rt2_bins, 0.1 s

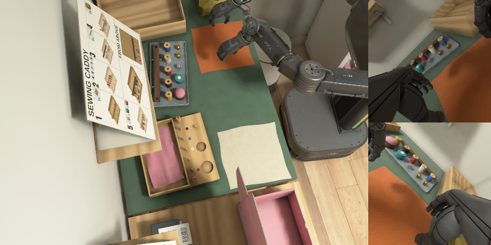R 627 -268 92, 4 0 -100, 100 9 4, 44, tips 13 12 105, 18 68 106, 4 68 105, -10 68 102, -23 70 92. L 614 -105 91, 3 1 -100, -100 -9 -3, 44, tips 13 -11 104, 17 -68 106, 4 -68 105, -10 -68 102, -23 -70 92. Base. Camera 828 721 1458, 0 -36 -93, -99 10 -4

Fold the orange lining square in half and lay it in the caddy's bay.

0 129 126 121 128 128 128 118 128 128 128 128 128 128 128 128 128 128 128 128 128 128 128 128 126 121 128 128 128 115 128 128 128 128 128 128 128 128 128 128 128 128 128 128 128 128 128 128
